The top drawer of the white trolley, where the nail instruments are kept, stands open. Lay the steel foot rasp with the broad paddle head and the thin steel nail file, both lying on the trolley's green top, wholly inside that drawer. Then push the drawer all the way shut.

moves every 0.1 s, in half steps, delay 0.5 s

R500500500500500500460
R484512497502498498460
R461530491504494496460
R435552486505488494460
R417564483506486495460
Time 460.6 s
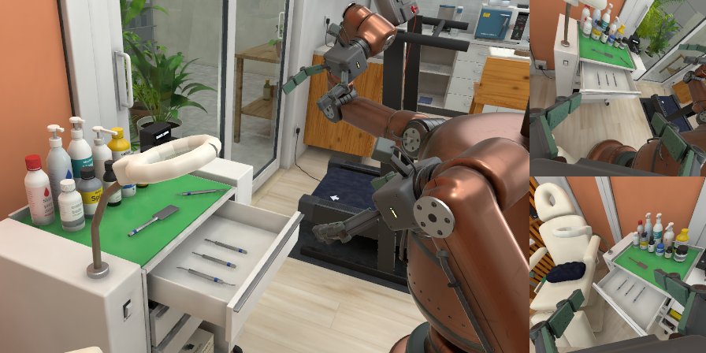C527 R524573505429556457450502587138e565599593 L539590404461560570571472564138e601619319

R409572482506484495460
R407572480507484495460
R405574480506484495460
R405574480506484495460
R405574480506484495461
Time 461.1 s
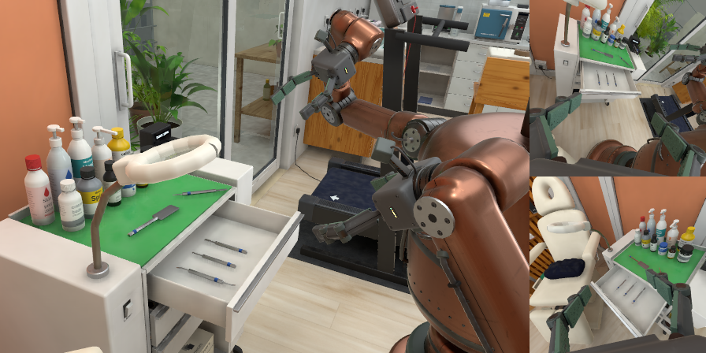C527 R516579503432559456446501584111e565602593 L538590404461560570571472564138e601619319

R405574480506484495500
R405572480508484495500
R405574480508484495500
R405572480506484495500
R405572480506484495500e445522459
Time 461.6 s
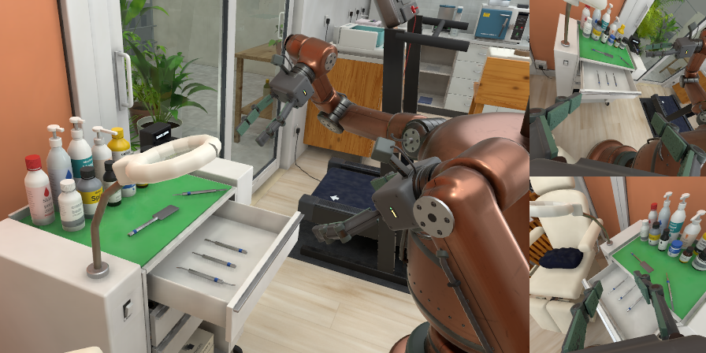C527 R494596499442565451436500576065e564608591 L538590404461560570571472564138e601619319

R405572480506484495500e438532448
R405572480506484495500
R405572480508484495500
R405572480508484497500
R406572478508484497500
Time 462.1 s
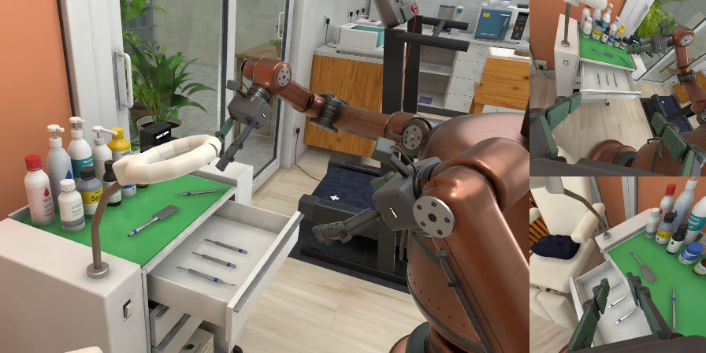C527 R475612495451571449427499568040e556607587 L538590404461560570571472564138e601619319

R408572478506486495500
R417562481506488495500
R433550486506490497500
R457532490
R478514494502498502500
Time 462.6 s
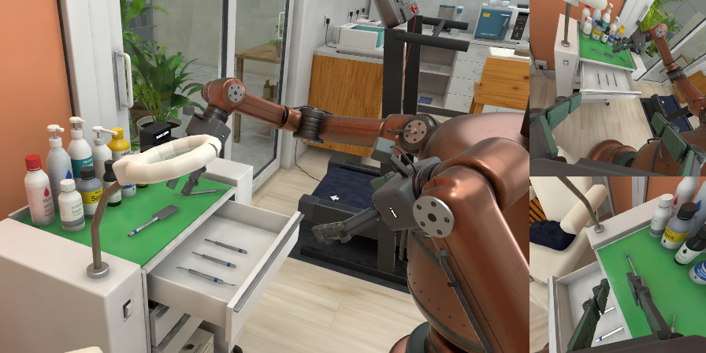C527 R451630490463576447418499557040e541614573 L538590404461560570571472564138e601619319

hold
R498496500500500502500
hold
hold
hold
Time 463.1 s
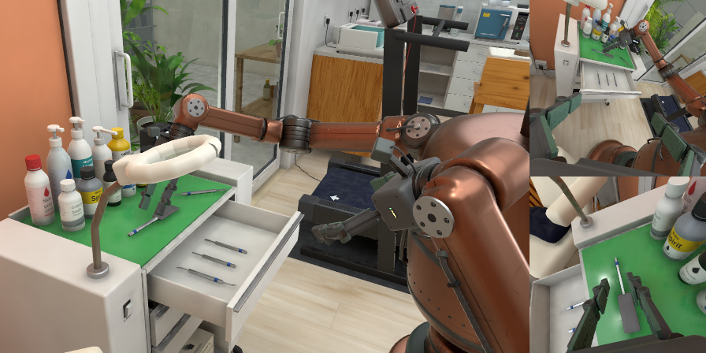C527 R436643486471580447413501549040e530617557 L538590404461560570571472564138e601619319

hold
hold
R502498500
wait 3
R500512500
R500524500
R502532500
R502528500
R502522500
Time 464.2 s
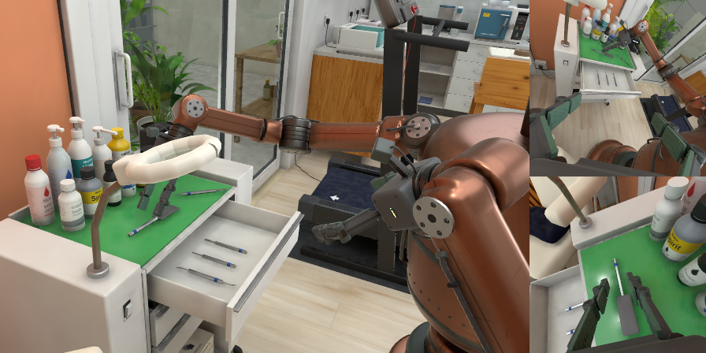C527 R435642486470580447413500549040e529617557 L538590404461560570571472564138e601619319

R500516500500502500460
R500510500
R500506500
hold
hold
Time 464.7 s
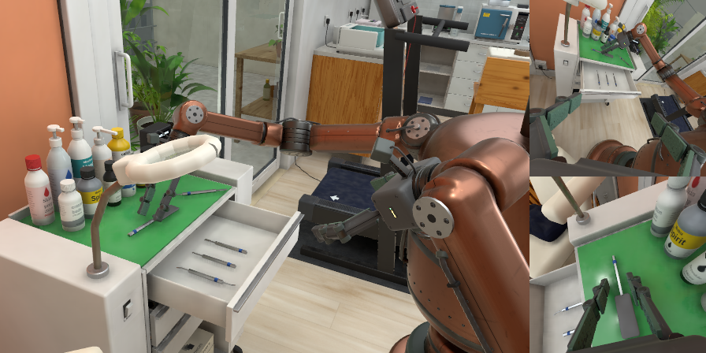C527 R435647486470580447413500549040e530619557 L538590404461560570571472564138e601619319

hold
hold
R500476500500504500500
R502452500500510500500e496484504
R514440505500520500500
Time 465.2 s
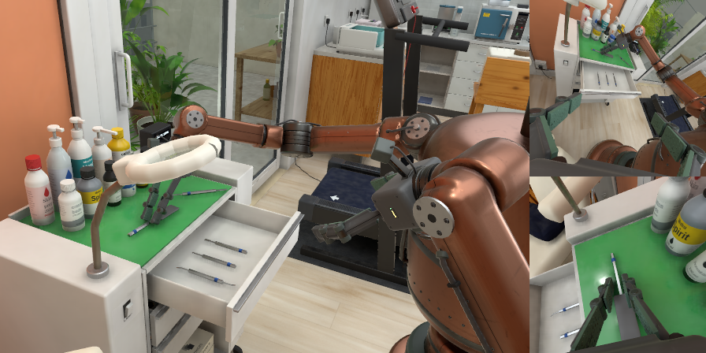C527 R435650486470580448413500550020e531620557 L538590404461560570571472564138e601619319

R531448511500530500500
R556468523500536500500 L502498500
R580482531500536500500
R595494538500536498500
R601500539500538498500e571474578
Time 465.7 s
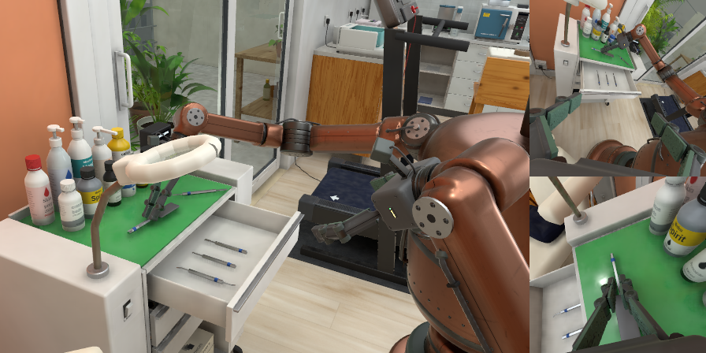C527 R435646486469580448415500552009e530619557 L538591404461560570571472564138e601619319

R601502539500540498500
R601504539500540498500
R599504539500540498500
R599504541498540498500
R601502541500540498500e555456539
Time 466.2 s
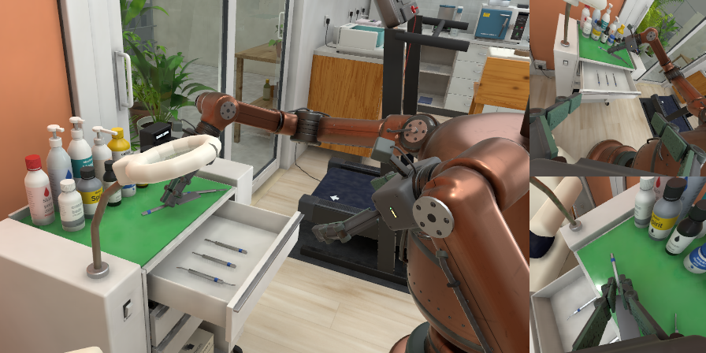C527 R448639492455580459431499573009e540614572 L538590404461559570572472564138e601619319

R601502541500542498500
R599502541500542498500
R595508540500540498500
R575518533500538498500
R554526525500534498500
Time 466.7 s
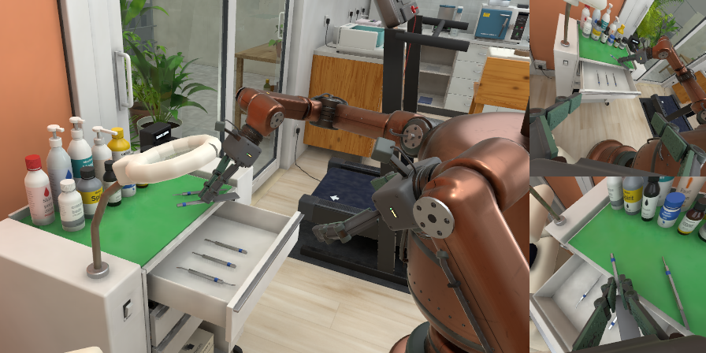C527 R471640500445579475458499591009e556605587 L538590404461559570572471564138e602619319

R527522514500522498500
R511510507
hold
hold
hold
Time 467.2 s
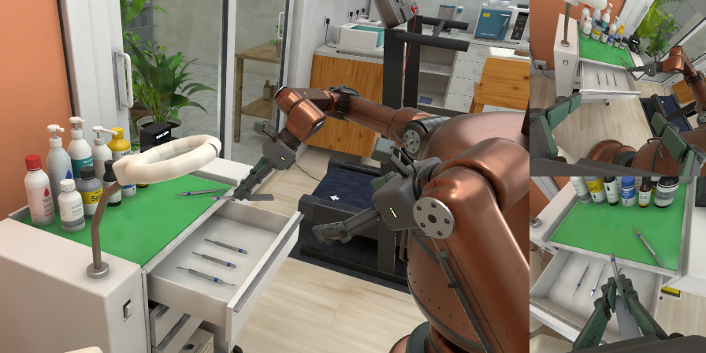C527 R493642509439579492487500599009e567599593 L539590404461559570572471564138e602619319

hold
hold
R500500498
R500502498
hold
hold
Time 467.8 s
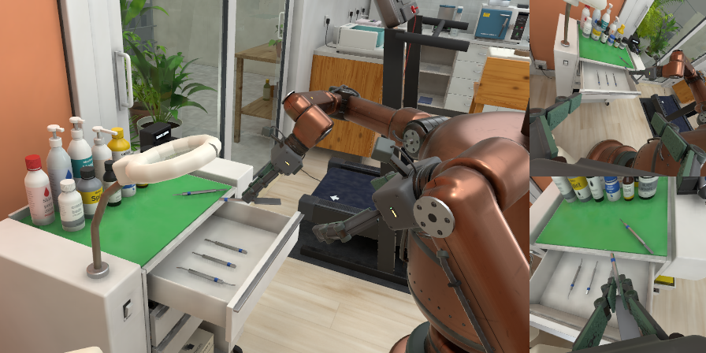C527 R496644511440580498497500600009e566599593 L538590404461560570571472564138e602619319

hold
R502526500500502500500
R502554500
R502582500
R498594502
R489594507
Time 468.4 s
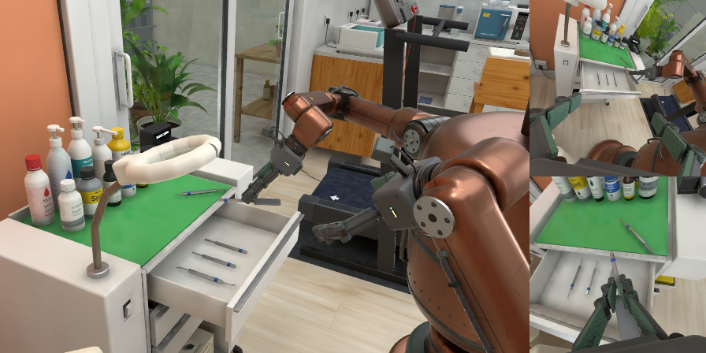C527 R496645511440580498497500600009e566600593 L539590404461560570571472564138e602619319

R479586510
R477570510e506534497
R481556508
R490542505
R496532502502500500513
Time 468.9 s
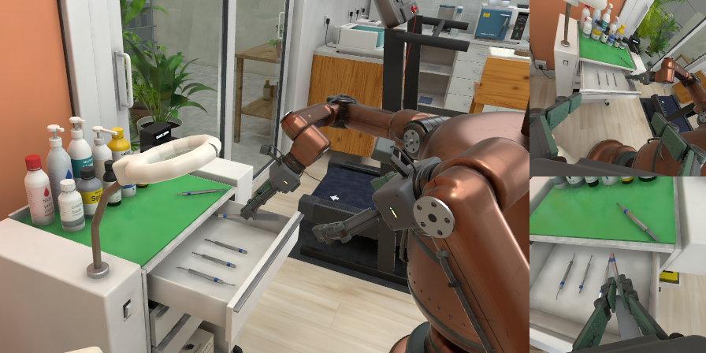C527 R496660511440580499498500600009e567607593 L539590404461560570571472564138e602619319

R500520502
hold
hold
hold
hold
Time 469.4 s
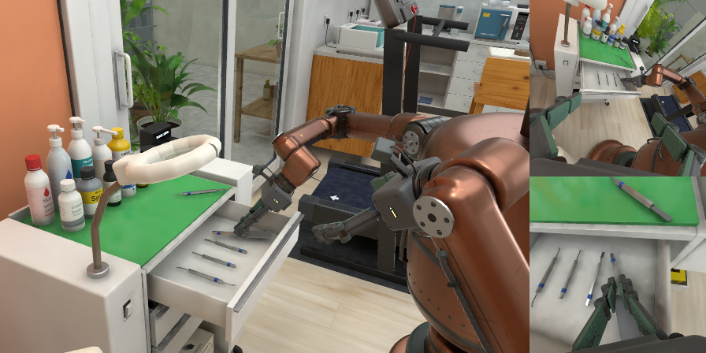C527 R492674513440580499498500600009e569615592 L538590404461560570571472564138e601619319

R500468500
R500434500
R500400500500498500500
R500388500500494500518
R500382500500488500500
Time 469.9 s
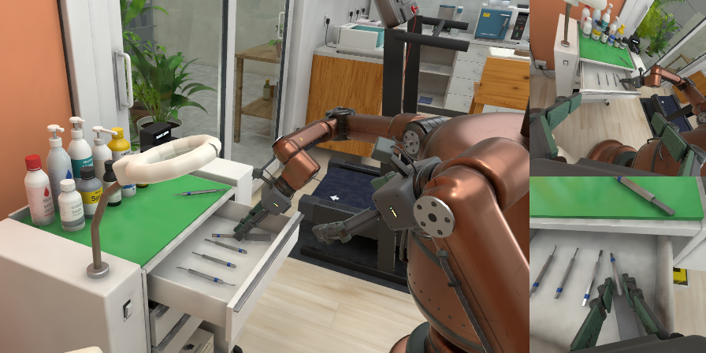C527 R492676513440580499498499600022e569617592 L539590404461560570571472564138e601619319

R494384503500484498500
R473396514498478498500
R444418525498476498500
R418454539500476500500
R401486548500478500500
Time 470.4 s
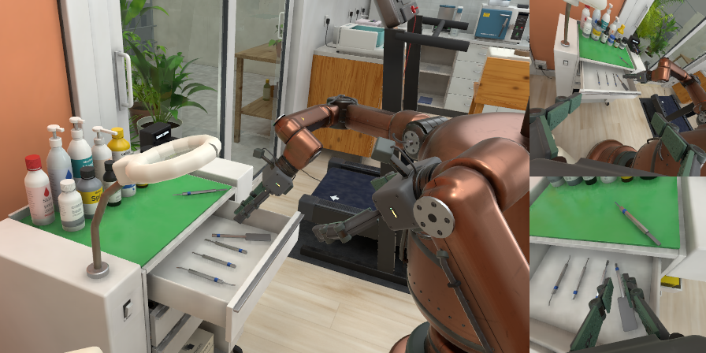C527 R491658513440580498496499600026e568607593 L538590404461560570571472564138e601619319

R397506551500480500500
R399514551500482502500
R414514545500484502500
R433512534500488502500
R462508519
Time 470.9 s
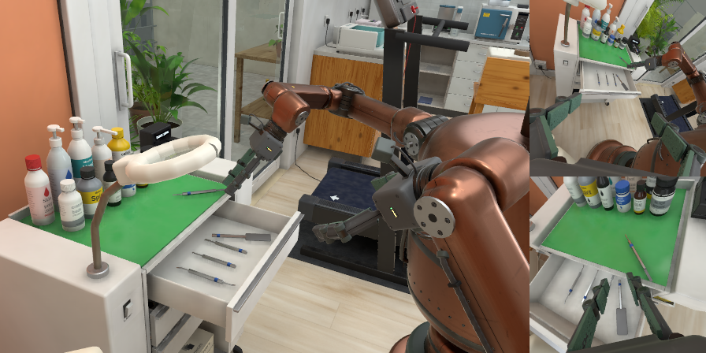C527 R483640517442581488480500598040e571598595 L539590404461559570571472564138e601619319

R483504507
hold
hold
hold
R500512500
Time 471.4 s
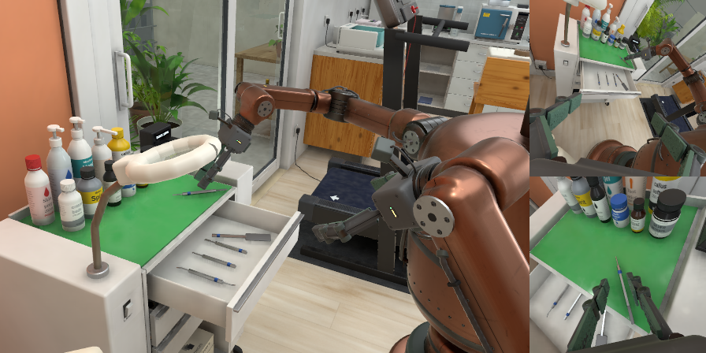C527 R461642528445581480466501594040e567601593 L538590404461560570571472564138e601619319

R500524502500498500500
R500530502
R500528502
R500522500
R502516500502500500460
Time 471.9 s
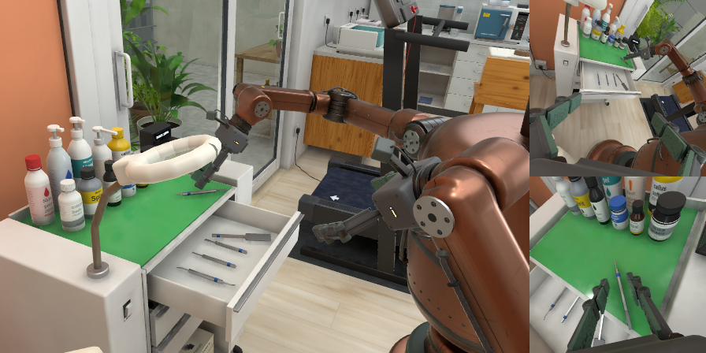C527 R460643528444581480466500594040e566602593 L538590404461560570571472564138e601619319

R502510500
R502506500500500500500
hold
R500500500
hold
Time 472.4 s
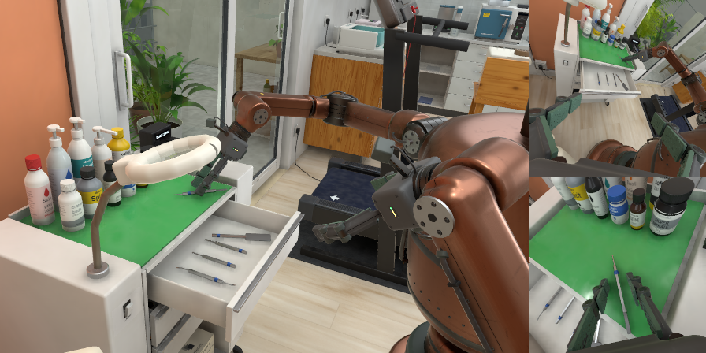C527 R460649528445581479465500594040e566605593 L539590404461560570571472564138e601619319

hold
hold
hold
hold
R500472498
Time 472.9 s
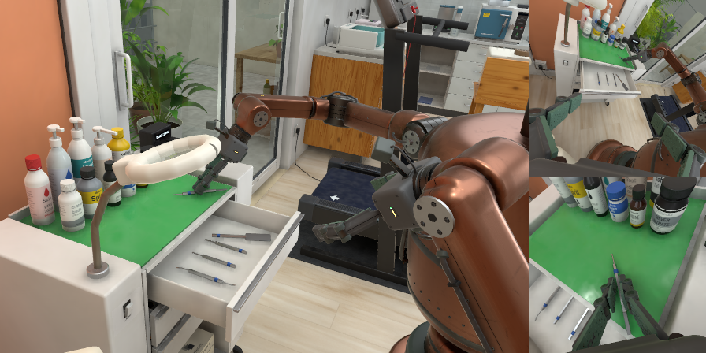C527 R460650528445581479465500594010e567605593 L538590404461560570571472564138e601619319

R503446494500502500500
R507434464500506500500
R514448431500510500500
R519470401502510500500e446482471
R522488387500508500500
R522498382500508500500
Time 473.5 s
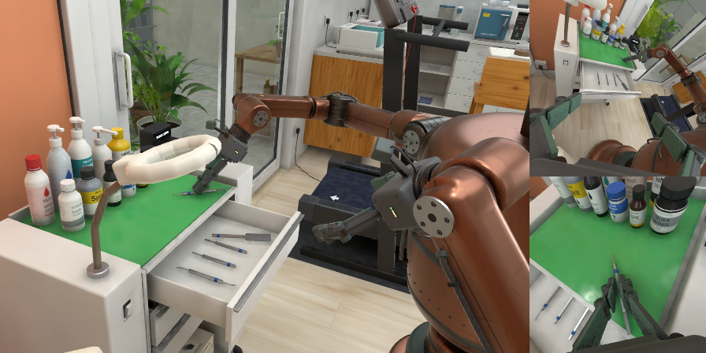C527 R460649528445581479465500594009e566605593 L538590404461560570571472564138e601619319

R525502380498508500500
R523502380500508500500
R525502380500508500500
R523502379500508500500
R525502380498508500500
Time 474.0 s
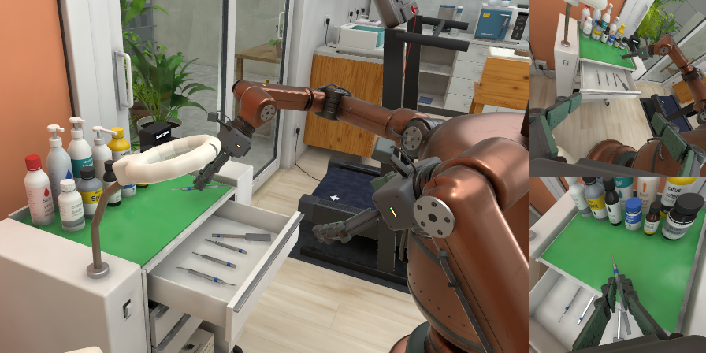C527 R463639513443581483471499596009e557599588 L539590404461560570571472564138e601619319

R523502378498508500500
R525502380500508500500
R524502382500508500500
R522504387500508500500
R518516411500508500500e462512410
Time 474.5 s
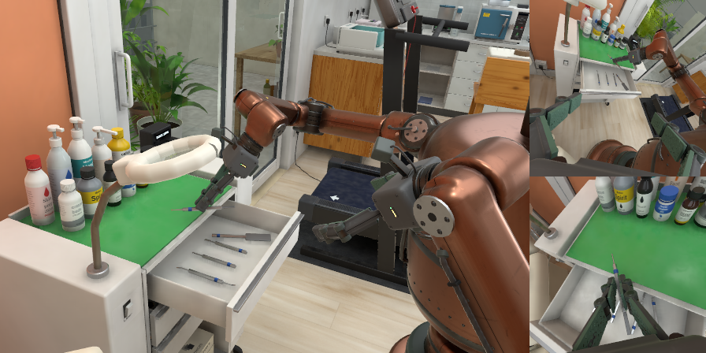C527 R468640486442581487478499598009e539608572 L538590404461560570571472564138e601619319

R513526439500506502500e477500446
R507522468e490496479
R503510488
hold
hold
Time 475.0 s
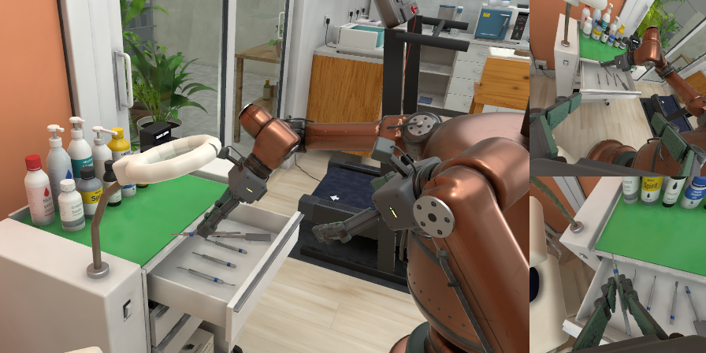C527 R473641458442581491485500599009e523615546 L538590404461560570571472564138e601619319

hold
hold
R502526500500502498500
R502552500498502498500
R502582500
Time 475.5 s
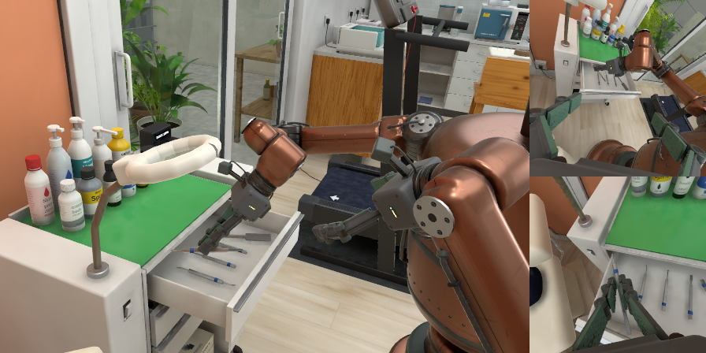C527 R475644450441580493487500599009e520615539 L538590404461560570571472564138e601619319

R502594500
R502596500
R502588500
R502572500
R502558500
R502544500
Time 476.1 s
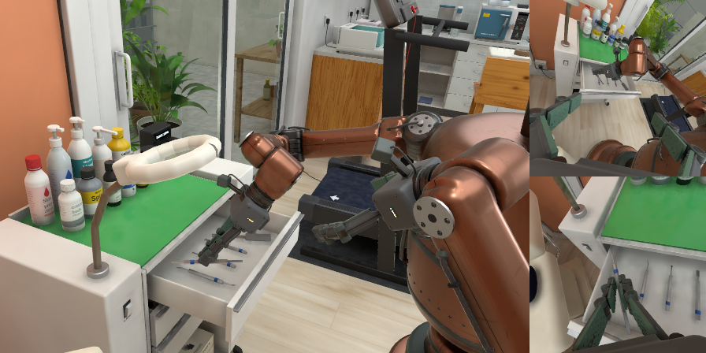C527 R475655450442581493488500599009e521619539 L538590404461560570571472564138e601619319

R502532500500500500513
R500520502
hold
hold
hold
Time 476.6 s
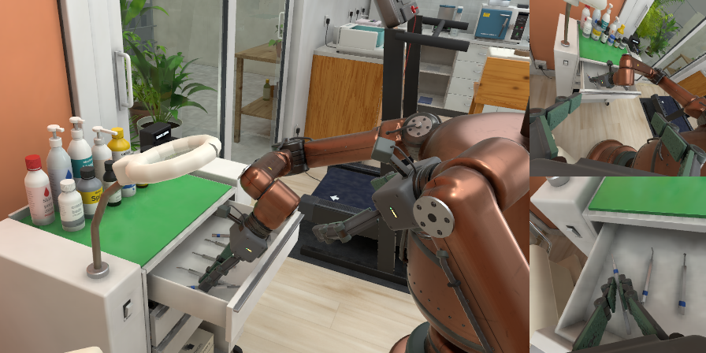C527 R475673450442581493488500599009e525628541 L539590404461560570571472564138e601619319

hold
R500464500
R500426498
R500390498500496502500
R506380499500492502500
R531388493500488504500
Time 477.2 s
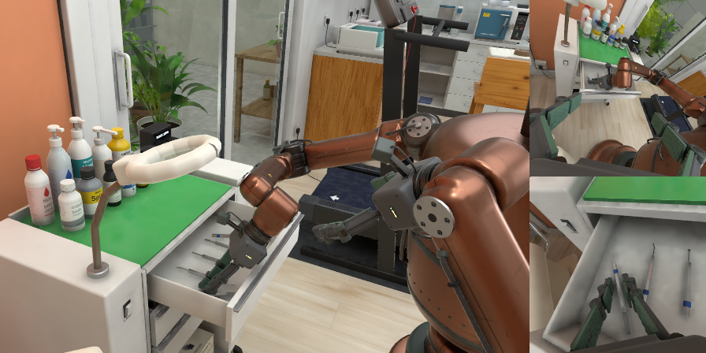C527 R475676450442581493488500599022e526630541 L539590404461560570571472564138e601619319

R560406485499484506500
R592440476499484506500
R613470472499486506500e487480485
R623492469500486504500e482474476
R627502469500486504500e477456468
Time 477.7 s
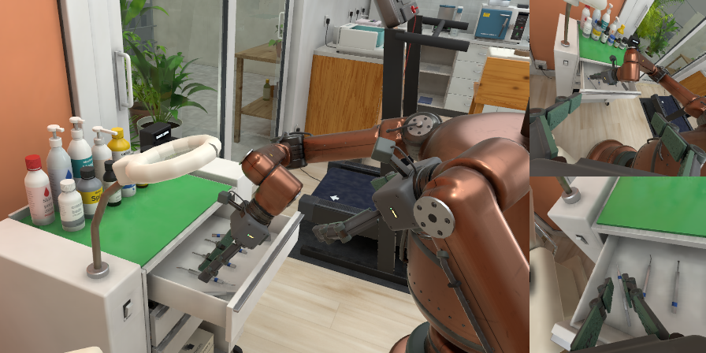C527 R475660450441580491486500599022e523622541 L539590404461560570571472564138e601619319

R623516471500486504500e475448460
R615534474500486504500e476452456
R576570485500484504500e491488483
R535596495500484502500e509524517
R502600504500488500500e519542536
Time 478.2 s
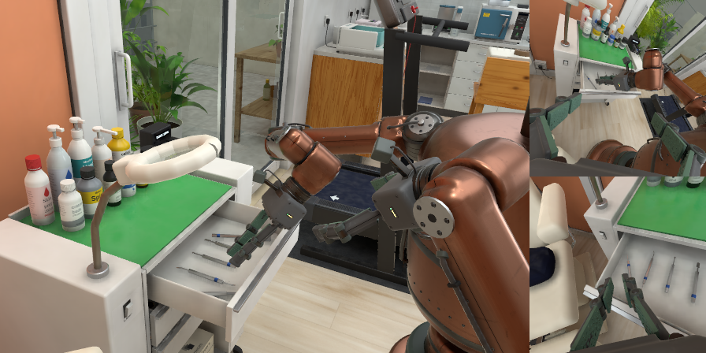C527 R495647445439577484474500597022e520615539 L538590404461560570571472564138e601619319

R491582507e519536534
R492548505
R496522502
R498504500
hold
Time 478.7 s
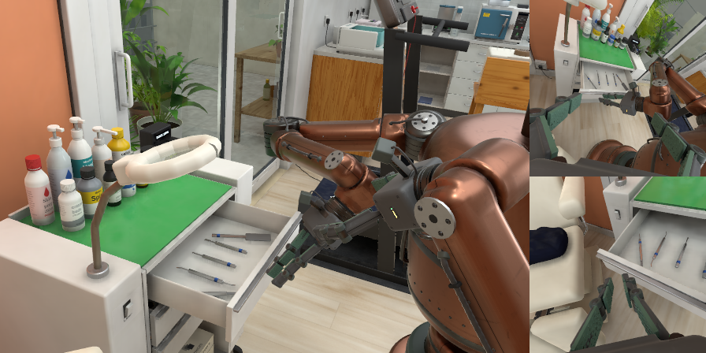C527 R516657440438575476463499593022e517610534 L539590404461560570571471564138e601619319

hold
hold
hold
R500498502
hold
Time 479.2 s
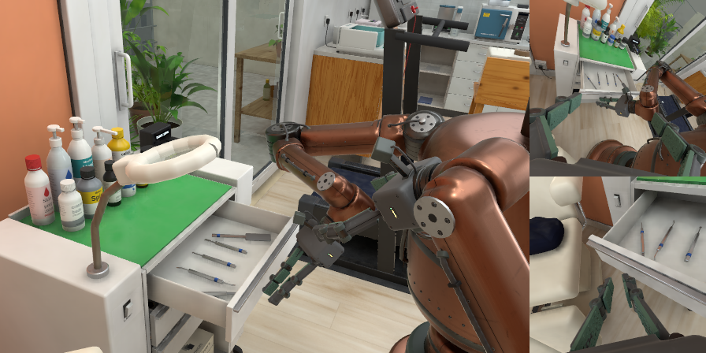C527 R515668441439575474461499592022e520615538 L539590404461560570571472564138e602619319

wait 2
R485500507498500500500
R471500514
R452500522
R443500527
R425500532
R412500537
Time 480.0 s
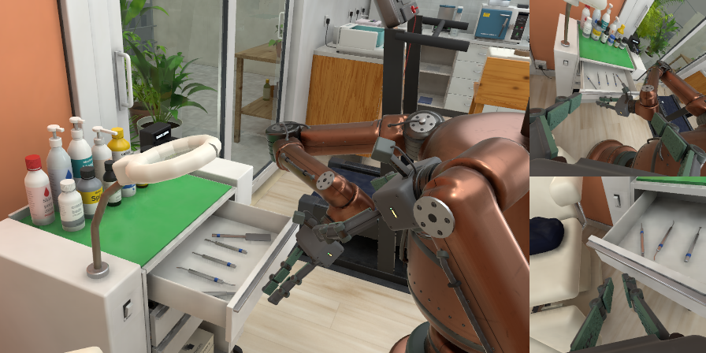C527 R514668441439575474461499592022e520615538 L539590404461560570571472564138e602619319

R402500542e521458558
R400498543
R398498543500500502500
R400496543
R406496542
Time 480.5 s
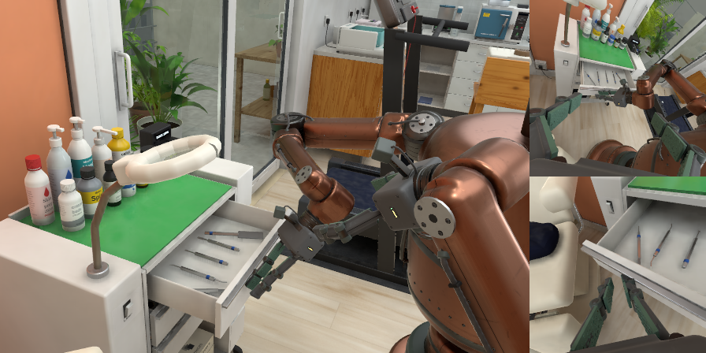C527 R502669446439575474461500592022e522611547 L539590404461559570571472564138e602619319

R416496537
R433496528
R448496522
R462496517
R471496514
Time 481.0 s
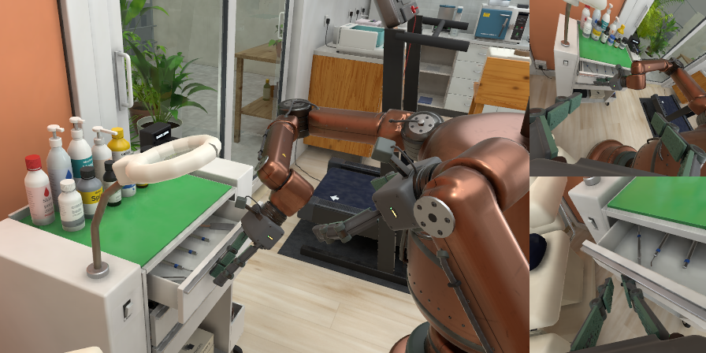C527 R480669456439575474460500592021e527603558 L539590404461560570571472564138e601619319

R483498509
hold
R500500500
hold
hold
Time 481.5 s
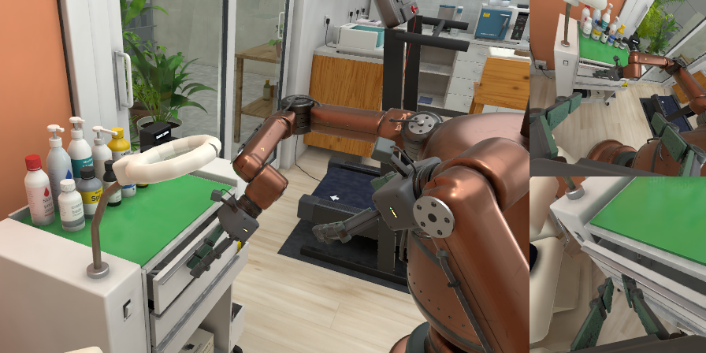C527 R467668461439574473461500592022e529601561 L538590404461560570571472564138e601619319

hold
hold
R502500498
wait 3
R525488490
R550474478500500500540e494484495
R567446472500500500540e493472493
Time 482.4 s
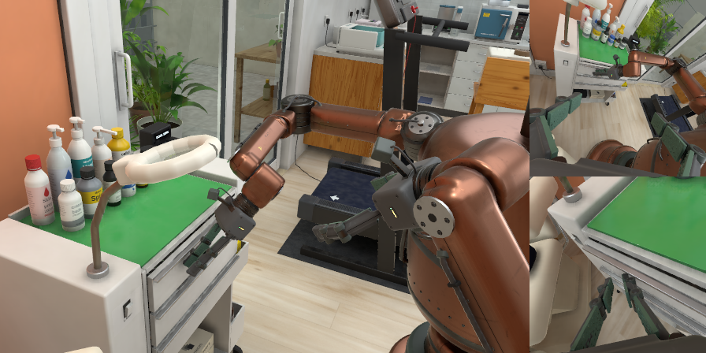C527 R465668462439574474461500592022e529601561 L539590404461560570571472564138e601619319

R567422474500500500540e493466491
R554402479500500500540
R539398485500500500540
R525408490500500500537
R517426493
R508454497
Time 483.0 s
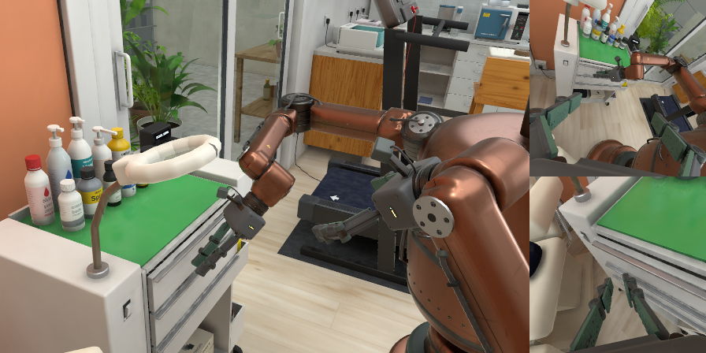C527 R472664459438574473460500592027e528599561 L538590404461560570571472564138e601619319

hold
hold
hold
hold
hold
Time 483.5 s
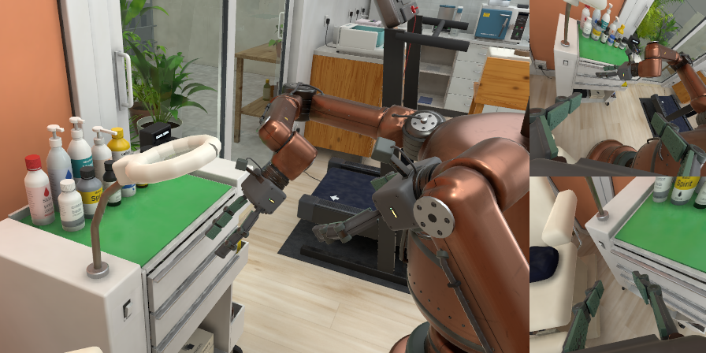C527 R481644455438574473461500592070e528590560 L539590404461560570571472564138e601619319

hold
hold
hold
hold
hold
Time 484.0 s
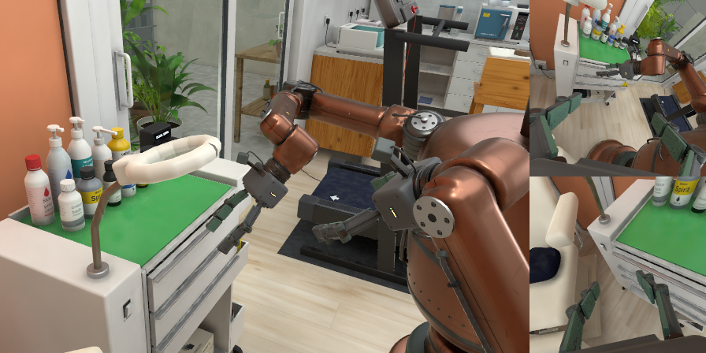C527 R482641455438574473461500592080e528589560 L539590404461560570571472564138e601619319

hold
hold
hold
hold
hold
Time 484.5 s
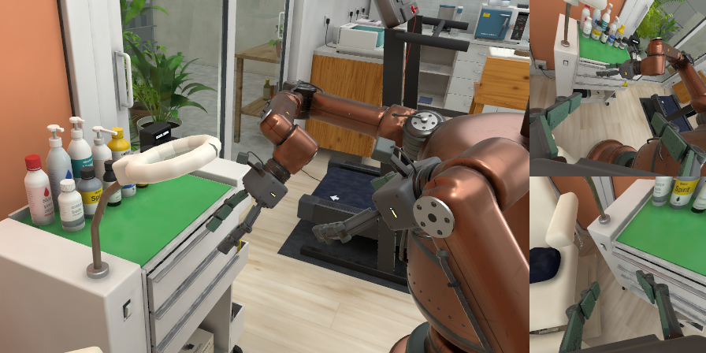C527 R481641455438574473461500592080e528589560 L539590404461560570571472564138e601619319

done
